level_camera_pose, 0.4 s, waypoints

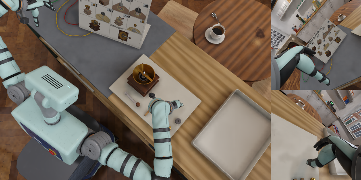R 187 973 218, 0 100 0, 94 0 33, 42, tips 13 12 104, 18 67 105, 4 67 105. L -385 702 554, 0 100 0, -56 0 -83, 81, tips 13 10 103, 18 -89 104, 3 -90 105. Base. Camera 1073, 0 95 30, 100 0 0
R547743304500600500594500533042t500500500i500500500m500500500 L404675389500600500444500417081t500500500i500500500m500500500 B500500500

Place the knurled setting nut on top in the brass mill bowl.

R559750290500600500595500531042i500499500
